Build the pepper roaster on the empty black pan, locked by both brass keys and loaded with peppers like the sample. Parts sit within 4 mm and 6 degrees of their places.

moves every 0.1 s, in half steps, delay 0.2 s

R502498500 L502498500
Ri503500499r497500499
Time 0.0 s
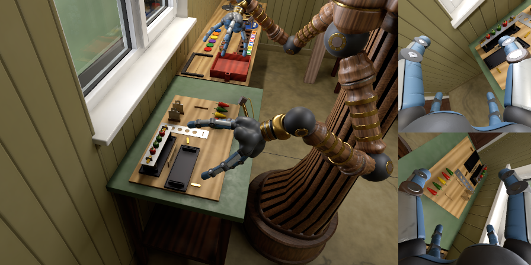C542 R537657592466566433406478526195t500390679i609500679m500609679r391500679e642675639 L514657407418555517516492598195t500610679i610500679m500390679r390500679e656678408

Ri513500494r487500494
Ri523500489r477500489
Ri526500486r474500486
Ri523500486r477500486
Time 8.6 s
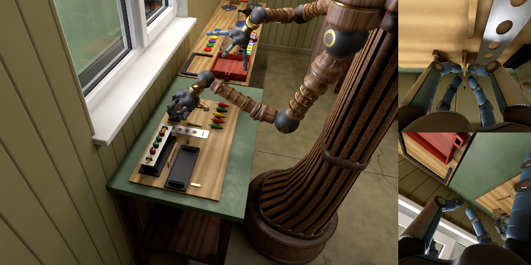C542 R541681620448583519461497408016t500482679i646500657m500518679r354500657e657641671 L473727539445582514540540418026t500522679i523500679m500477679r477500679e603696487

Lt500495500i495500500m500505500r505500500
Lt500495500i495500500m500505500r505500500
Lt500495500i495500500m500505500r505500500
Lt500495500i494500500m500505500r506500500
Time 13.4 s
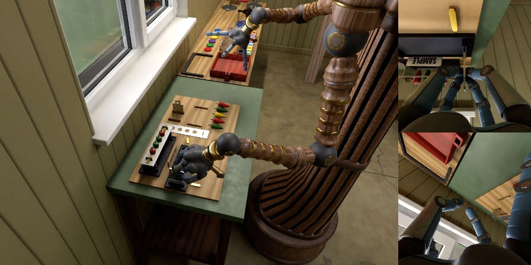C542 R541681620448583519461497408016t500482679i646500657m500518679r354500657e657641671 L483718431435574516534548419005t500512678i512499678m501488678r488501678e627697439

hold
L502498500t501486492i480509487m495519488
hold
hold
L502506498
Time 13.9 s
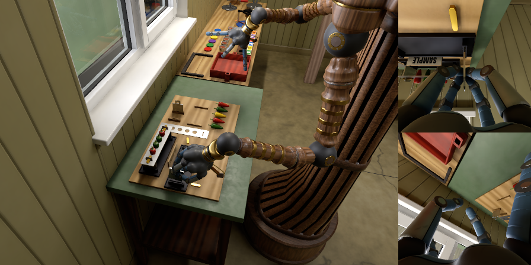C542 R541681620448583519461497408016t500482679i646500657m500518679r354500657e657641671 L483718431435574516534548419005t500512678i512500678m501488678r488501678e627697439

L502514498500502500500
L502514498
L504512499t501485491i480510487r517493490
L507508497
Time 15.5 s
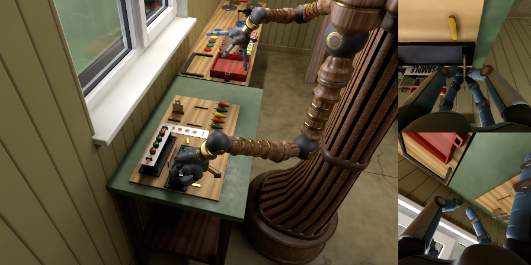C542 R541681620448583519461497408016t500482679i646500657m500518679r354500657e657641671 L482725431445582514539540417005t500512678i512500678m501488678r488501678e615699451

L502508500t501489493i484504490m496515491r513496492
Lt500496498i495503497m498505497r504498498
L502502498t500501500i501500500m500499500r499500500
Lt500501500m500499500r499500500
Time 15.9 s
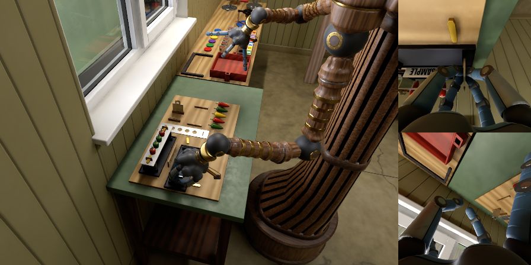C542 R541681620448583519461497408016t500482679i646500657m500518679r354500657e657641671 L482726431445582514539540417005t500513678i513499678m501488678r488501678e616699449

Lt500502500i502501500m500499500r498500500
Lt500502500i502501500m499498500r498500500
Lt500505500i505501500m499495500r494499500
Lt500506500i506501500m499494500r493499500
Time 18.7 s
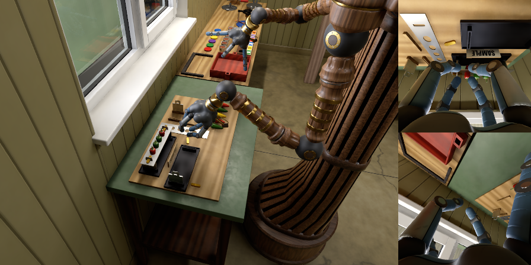C542 R541681620448583519461497408016t500482679i646500657m500518679r354500657e656641671 L492708492446583513540539417032t500526679i526500679m500474679r474500679e616699452

R502498498 L502492600
L500494600
L500492602500500500500
L500492600
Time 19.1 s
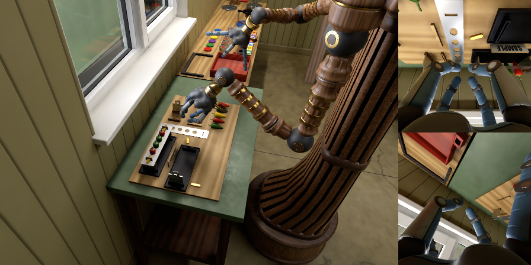C542 R541681620448583519461497408016t500482679i646500657m500518679r354500657e657641671 L492707515446583513540539417032t500526679i526500679m500474679r474500679e611699464

L502494600
L502494600500500498500e482488578
L499496597e483486580
L490510588
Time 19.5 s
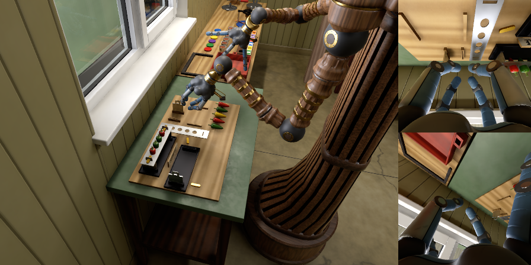C542 R541681620448583519461497408016t500482679i646500657m500518679r354500657e657641671 L491705538446583513541539417032t500526679i526500679m500474679r474500679e606697480

L480526567
L474536540
L476538512
L486524498
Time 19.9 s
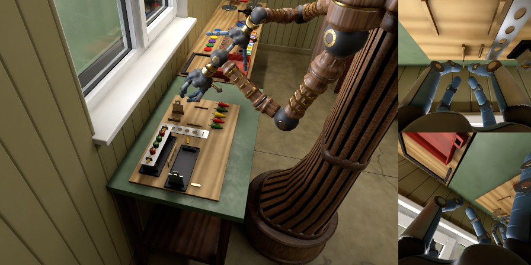C542 R541681620448583519461497408016t500482679i646500657m500518679r354500657e656641671 L487710554447584512541538417032t500526679i526500679m500474679r474500679e603695491

hold
L501500494
hold
hold
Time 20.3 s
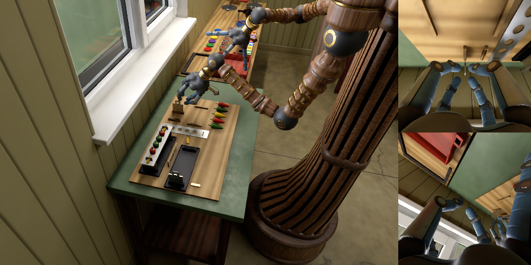C542 R541681620448583519461497408016t500482679i646500657m500518679r354500657e657641671 L486714554447584513541539417032t500526679i526500679m500474679r474500679e603695491

hold
hold
L499498494
hold
hold
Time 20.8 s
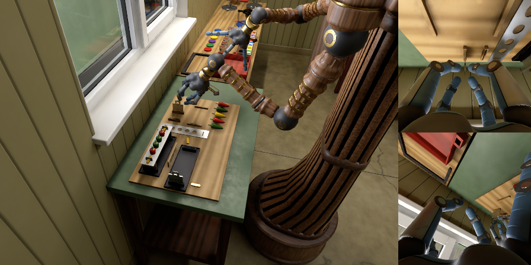C542 R541681620448583519461497408016t500482679i646500657m500518679r354500657e657641671 L485714554447584513541539417032t500526679i526500679m500474679r474500679e603695491

hold
L491516503t500499500i499500500m500501500r501500500
L479532504
L473542505
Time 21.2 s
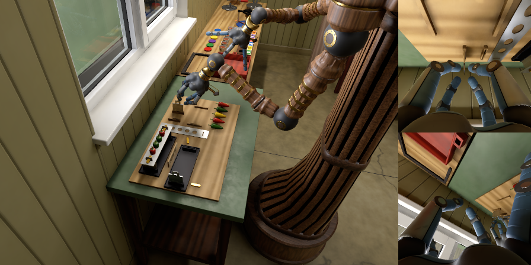C542 R541681620448583519461497408016t500482679i646500657m500518679r354500657e657641671 L484715554447584513541539417032t500526679i526500679m500474679r475500679e603695491

L473544505
L475540504
L479532502
L490518500
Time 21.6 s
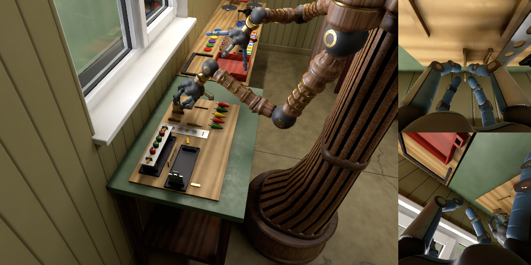C542 R541681620448583519461497408016t500482679i646500657m500518679r354500657e657641671 L478725556447584513541538417030t500525679i525500679m500475679r475500679e601694493

hold
hold
Lt500497500i496500500m500502500r503500500
Lt500495500i494500500m500504500r505500500
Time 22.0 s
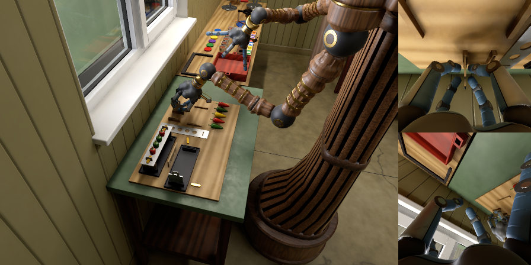C542 R541681620448583519461497408016t500482679i646500657m500518679r354500657e657641671 L477727556447584513541539417030t500525679i525500679m500475679r475500679e600694493

Lt500495500m500504500r505500500
Lt500495500i494500499m500505500r506500500
Lt500495500i494500499m500505500r506500500
Lt500495500i494500500m500505500r506500500
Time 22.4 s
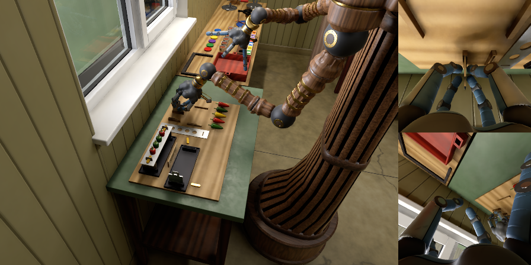C542 R541681620448583519461497408016t500482679i646500657m500518679r354500657e657641671 L477727556447584513541539417021t500519679i519500679m500479679r480500679e600694493

Lt500495500i495500500m500505500r506500500
Lt500495500i495500500m500505500r506500500
Lt500500499i500500499m500505500r507500499
Lt500498499i497500499m500501500r503500499
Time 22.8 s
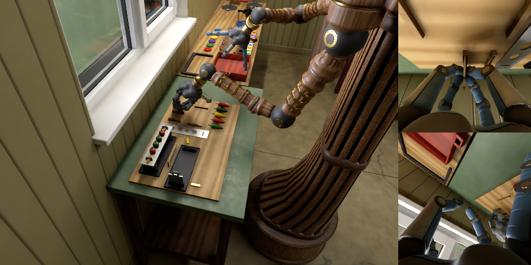C542 R541681620448583519461497408016t500482679i646500657m500518679r354500657e657641671 L477727556447584513541539417011t500514680i515500680m500484679r486500680e600694493

Lt500493496i489501494m499509495r510500494
Lt500487493i480501489m499516490r517499489
Lt500484490i475501484m499522485r523499484
Lt500485491i477501485m498521486r522499485
Li478502486m498519488r521499486
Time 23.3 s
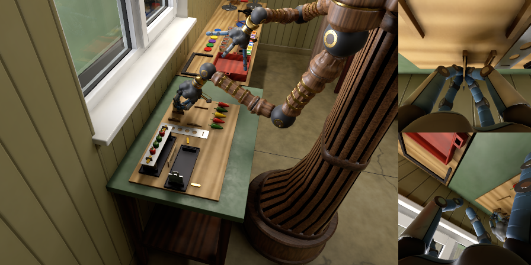C542 R541681620448583519461497408016t500482679i646500657m500518679r354500657e657641671 L477728556447584513541539417006t500512678i513499679m501487678r489501679e600694493

hold
Li478503486
hold
hold
hold
L502496498
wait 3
L500472498i478504486m497519488r521498486
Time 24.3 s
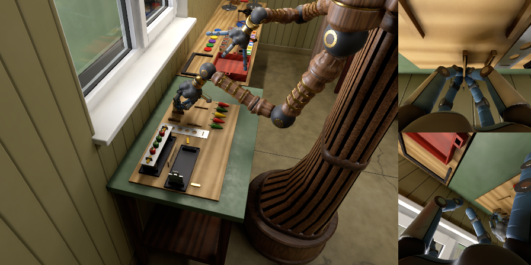C542 R541681620448583519461497408016t500482679i646500657m500518679r354500657e657641671 L477727556447584513541539417005t500512678i512499679m502487678r489501678e600694493

L503446494
L509434473
L514440448502500502500
L520462420501500504500
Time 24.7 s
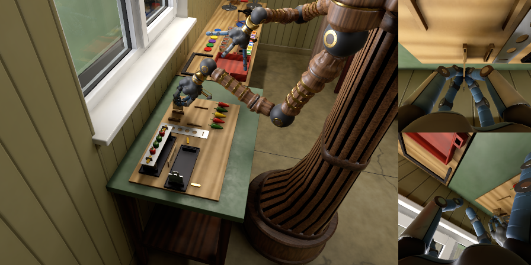C542 R541681620448583519461497408016t500482679i646500657m500518679r354500657e657641671 L477718554446583513541539417005t500512678i512499679m501487678r489501678e600693494

L524484399501500506500
L526496391503500507500t501486492i478505486m496519488
L528498391501500504500
L527498393501500504500
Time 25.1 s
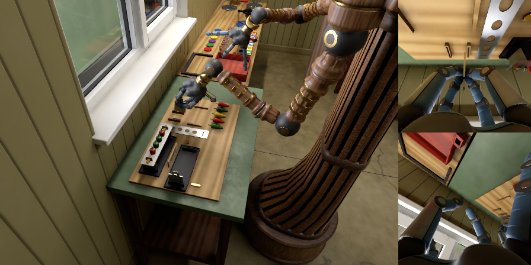C542 R541681620448583519461497408016t500482679i646500657m500518679r354500657e657641671 L482713534443581514539542418005t500512678i512499679m501487678r489501678e606698477

L527498393501500506500
L527498393501500506500e540500402
L528496391501498504500e540494402
L528496391501500504500t501486492i478506486r521497487e544490402
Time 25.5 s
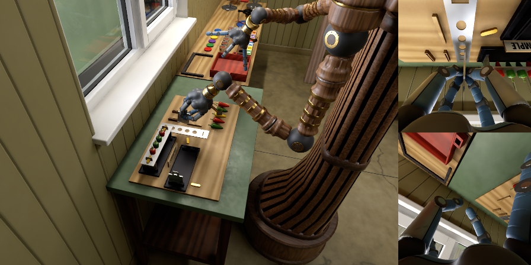C542 R541681620448583519461497408016t500482679i646500657m500518679r354500657e657641671 L488712511440578515537544418005t500512678i512499679m501487678r489501679e615699455

L527498393501500504500
L525502405501500504500
L520510420501500504500
L513526450
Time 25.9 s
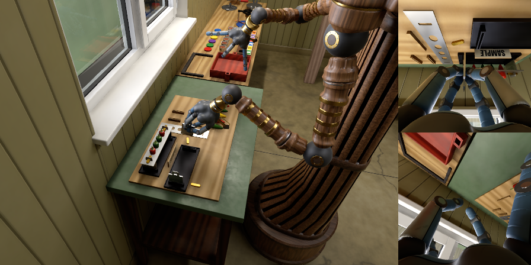C542 R541681620448583519461497408016t500482679i646500657m500518679r354500657e657641671 L494712488437576515536546419005t500512678i512499679m501487678r489501679e626696434

L506536479
L501524494
Lt501486491i478507485m495518488r521497486
hold
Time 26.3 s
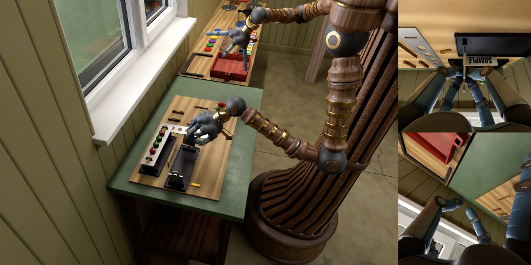C542 R541681620448583519461497408016t500482679i646500657m500518679r354500657e657641671 L495718482436575516535547419005t500512678i512499679m501487678r489501679e631693427

L504498499
L502500498
L502506498502500500500t501486492i478508486r521496486
L500512498504500501500
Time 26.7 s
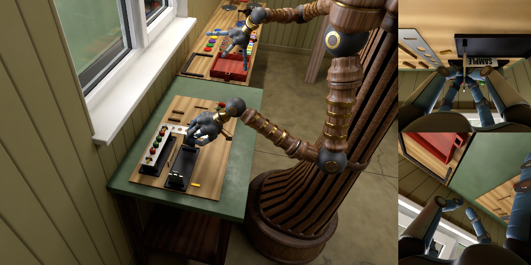C542 R541681620448583519461497408016t500482679i646500657m500518679r354500657e657641671 L495718482436575516535546419005t500512678i512499678m501487677r489501679e631693427

L502512498504502501500
L505510497
L507508497
L507504497500500498500t501486491
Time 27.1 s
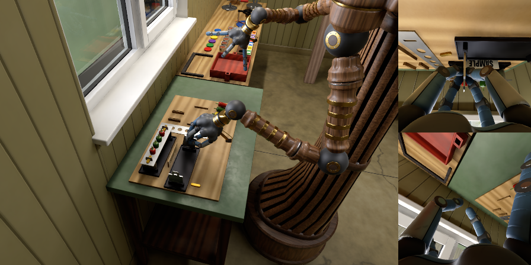C542 R541681620448583519461497408016t500482679i646500657m500518679r354500657e657641671 L496721482436575518534548419005t500512678i512499679m501487677r489501679e632692426

L500504498497500491500t501486491m495518489
L494506501497500485500t501486491i478508485
L491508503495500483500t501486492
L491508503497500485500t501486492i478509485m494518489
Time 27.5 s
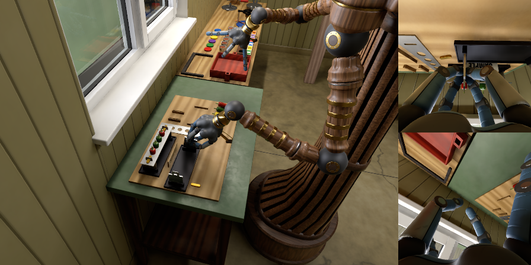C542 R541681620448583519461497408016t500482679i646500657m500518679r354500657e657641671 L496723482441579517537545419005t500512678i512499679m501487677r489501679e629694429

L496504501497498491500t501486492
Lt501486491
L502498498500500500500t501486491
Lt501486491
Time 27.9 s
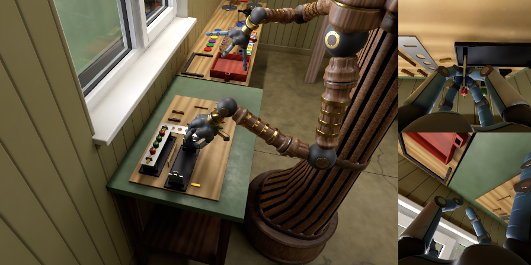C542 R541681620448583519461497408016t500482679i646500657m500518679r354500657e657641671 L494724482447583514541540418005t500512678i512500678m501488678r489501679e625696435

Lt502486492
L500504498t502486492
L500510500t502486492
L500512500t502486491
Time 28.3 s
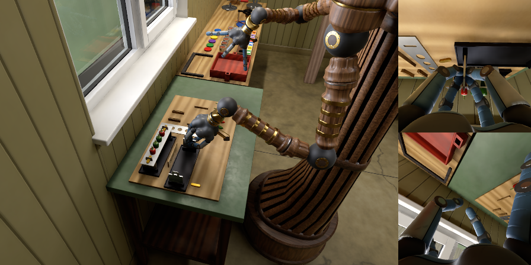C542 R541681620448583519461497408016t500482679i646500657m500518679r354500657e657641671 L494725482447583515541540418005t500512678i512500678m501488678r489501679e625696435

L502510498t501489494i483507489m496513492r516496490
L502504498t500496498i494503497m498505498r506499497
Lt500501500i501500500m500499500r499500500
Lt500501500i501500500m500499500r499500500
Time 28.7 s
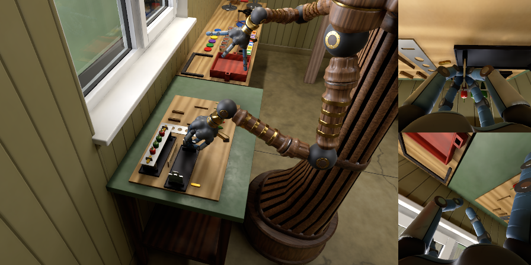C542 R541681620448583519461497408016t500482679i646500657m500518679r354500657e657641671 L494727482447583515541540418006t500512678i513499679m501487678r489501679e625696435

Lt500502500i502501500m500498500r498500500
Lt500502499i502501499m499498499r498500499
Lt500506499i506501499m499494499r493499499
Lt500506500i506501500m498493500r492499500
hold
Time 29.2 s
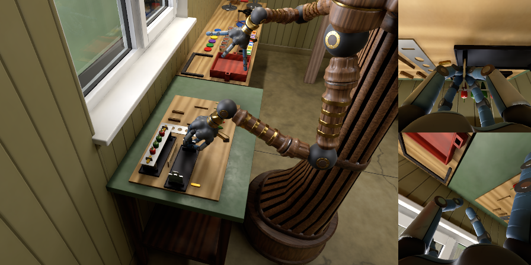C542 R541681620448583519461497408016t500482679i646500657m500518679r354500657e657641671 L494727482447583515541540418011t500515678i515499678m502485678r486501679e625696435

Li502500501m499498502r497500501
Lm500501501
hold
Lt500499500m500501500
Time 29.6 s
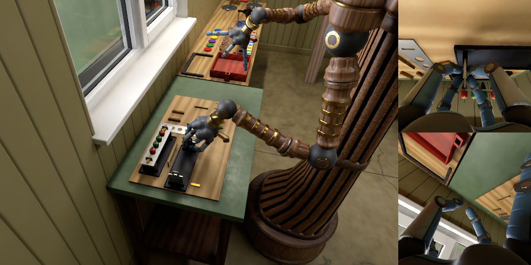C542 R541681620448583519461497408016t500482679i646500657m500518679r354500657e657641671 L494727482447583515541540418023t500521679i521500679m500478679r479500679e625696435

hold
hold
L513480494t500506500i505500500m500495500r495500500e500498490
L526460492e503496484
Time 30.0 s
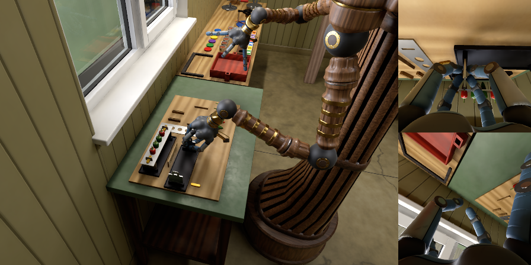C542 R541681620448583519461497408016t500482679i646500657m500518679r354500657e657641671 L494727482447583515541540418021t500520679i521500679m500480679r479500679e625696435

L536442494500500498500m500495500e503498492
L536434502501500494500e492502513
L519448528503502484500t500506500i507500500m500493500r493500500e461516560
L498468555502504476500t500511500i512500500m500488500r488500500e427524601
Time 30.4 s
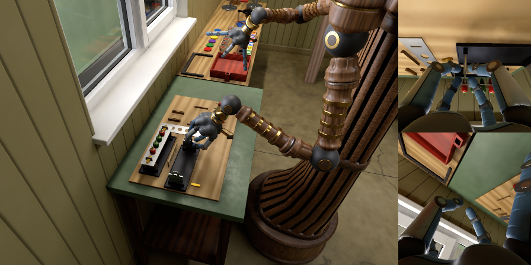C542 R541681620448583519461497408016t500482679i646500657m500518679r354500657e657641671 L500717481448584515541540418031t500526679i525500679m500475679r475500679e626695432

L489482563503504474500t500516500i517500500m500483500r483500500e422520618
L487492559502502478500t500517500i519500500m500481500r481500500e437512623
L488498553502502480500t500518500i519500500m500481500r481500500
L489498551502502480500t500515500i516500500m500484500r484500500
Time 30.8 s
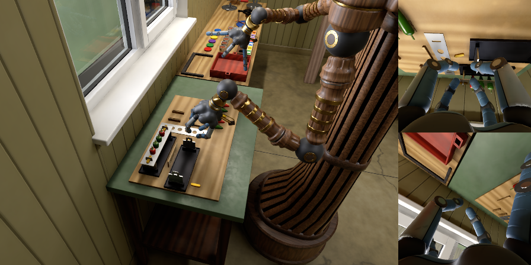C542 R541681620448583519461497408016t500482679i646500657m500518679r354500657e656641671 L500711492462591518545535418057t500539679i537500679m500463679r462500679e612699455

L487496550502502480500
L486496554502502480500
L480494553501502482500e452466621
L476488534500500488500e462458629
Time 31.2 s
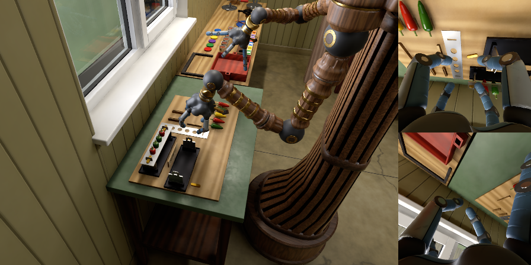C542 R542681620448583519461497408016t500482679i646500657m500518679r354500657e657641671 L498711504477595521548530418091t500556679i555500679m500445679r445500679e602696483

L486492520501500492500e483450637
L505504517499500492500e500450622
L509506516499500494500e500462579
L501502514499500494500e490474543
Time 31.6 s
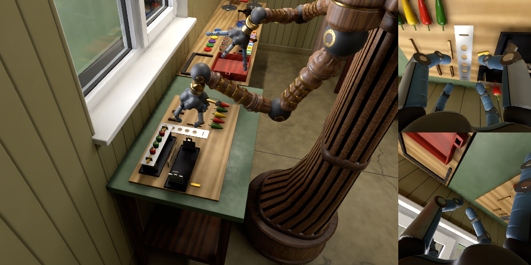C542 R541681620448583519461497408016t500482679i646500657m500518679r354500657e657641671 L494710512486596523550526418093t500556679i556500679m500444679r444500679e597686511

L496500511499500494500e483480527
L494500511499500494500e483482525
L496500513499502494500e483482525
L498498514499502494500e485478528
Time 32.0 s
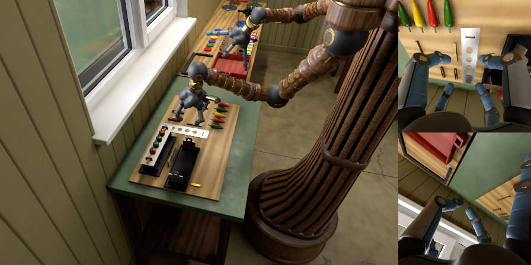C542 R541681620448583519461497408016t500482679i646500657m500518679r354500657e657642671 L495711516492597522551524417093t500556679i556500679m500444679r444500679e595681519

L498498514501500494500e486476530
L494502519501500494500e481470535
L489520537502502486500e470462541
L486534544503502482500e464466530
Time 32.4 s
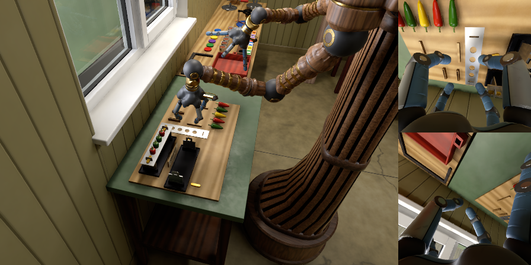C542 R541681620448583519461497408016t500482679i646500657m500518679r354500657e657641671 L494711520497597523552521417093t500556679i556500679m500444679r444500679e592676525

L491542527e482488509
L499538506500500498500
L503520496
L503504496
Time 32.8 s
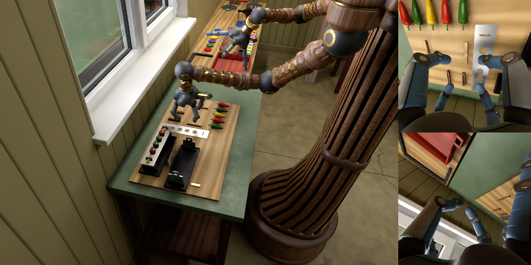C542 R541681620448583519461497408016t500482679i646500657m500518679r354500657e656642671 L492719528506597524553517417093t500556679i556500679m500444679r444500679e588673528

hold
hold
L501518496
L501538496
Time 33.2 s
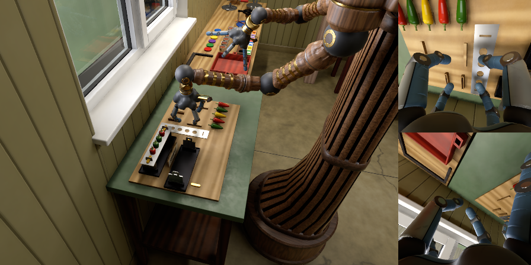C542 R542681620448583519461497408016t500482679i646500657m500518679r354500657e657642671 L492720528506597524553518417093t500556679i556500679m500444679r444500679e589673528

L501544496
L503540496
L503536496498500502500
L505532497e505502497
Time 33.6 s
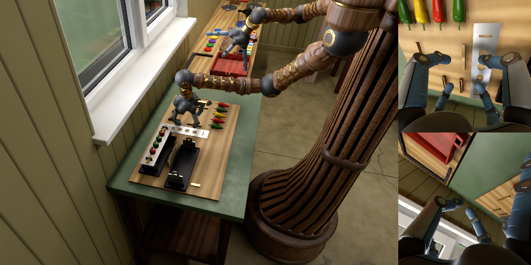C542 R541681620448583519461497408016t500482679i646500657m500518679r354500657e657642671 L492728527506597524553517417093t500556679i556500679m500444679r444500679e590676525

L512518492e511504498
L523504486
L528498483
L529498483
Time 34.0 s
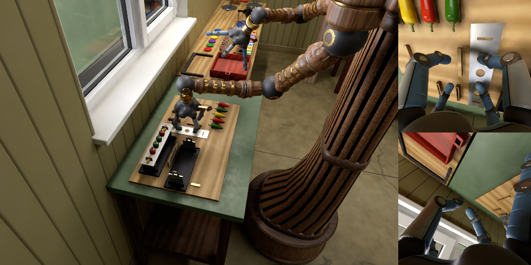C542 R541681620448583519461497408016t500482679i646500657m500518679r354500657e657642671 L494734526505597523552517416092t500556678i556500679m500444679r444500679e593678524

L530500481
L530500481
L529500483t500502501r502502500
L527500485e517504497
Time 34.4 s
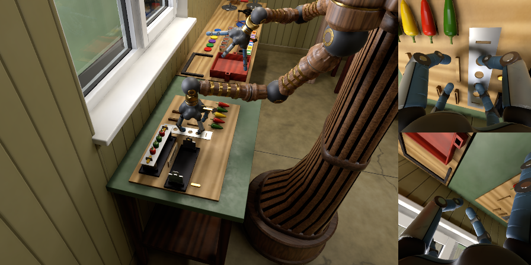C542 R541681620448583519461497408016t500482679i646500657m500518679r354500657e657642671 L500734523505597523552517416092t500555678i556500679m500444679r442499679e599681521

L516500489
Lr503502499
Lt500502501r503502499
hold
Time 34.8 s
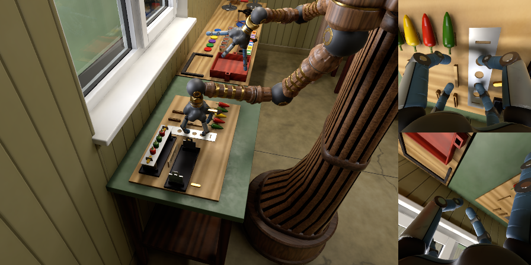C542 R541681620448583519461497408016t500482679i646500657m500518679r354500657e657641671 L504734521505597523552517416092t500556679i556500679m500444679r442499679e602682520

Lr503502499
L502502498
Lr502502500
hold
